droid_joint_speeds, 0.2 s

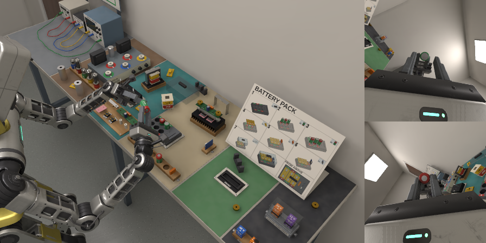R joints 36 10 -8 91 -78 55 -4, 554 -50 285, 35 89 29, 64 0 -77, 24. L joints 36 10 -14 92 -77 48 -6, 554 22 284, 36 -88 32, -64 1 76, 44. Torso joints 394. Base. Camera 318 -967 1186, 27 64 -71, 92 -39 1

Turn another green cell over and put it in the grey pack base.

[0.00, 0.00, 0.00, 0.00, 0.00, 0.00, 0.00, 1.00, 0.04, -0.13, -0.15, -0.03, -0.12, -0.14, 0.01, 0.60, 0.000, 0.000, 0.000, 0.00]
